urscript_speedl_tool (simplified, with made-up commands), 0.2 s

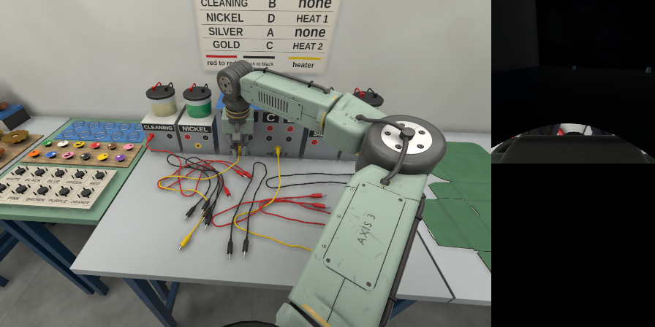R -20 445 568, 1 99 17, 100 0 -4, 11. Base. Camera 1300, 0 66 75, 100 0 0

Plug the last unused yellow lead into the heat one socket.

speedl(in_tool([0.010, 0.000, 0.001, 0.00, 0.00, 0.00]), a=5)
rq_move(255)
set_base([0.000, 0.000, 0.00])
